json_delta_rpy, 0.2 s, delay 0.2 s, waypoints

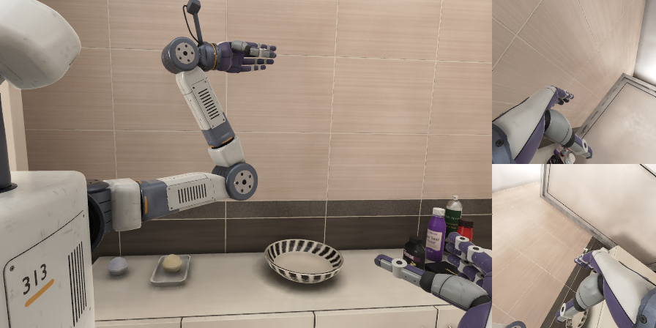R 584 -7 322, -16 98 14, 98 14 12, 96, tips 15 -12 123, 21 106 124, 4 106 125, -13 107 122, -28 104 102. L 454 391 660, 97 -22 -8, -23 -93 -29, 96, tips 15 12 123, 21 -106 124, 4 -106 125, -13 -107 122, -28 -104 102. Camera 307 -333 488, 12 98 -14, 99 -12 1

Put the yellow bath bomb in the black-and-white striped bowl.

{"right": {"position": {"x": 1.0, "y": 7.9, "z": 0.0}}, "left": {"position": {"x": -4.3, "y": 5.5, "z": 0.0}, "rotation": {"roll": -0.1, "pitch": -0.2, "yaw": 0.0}}}
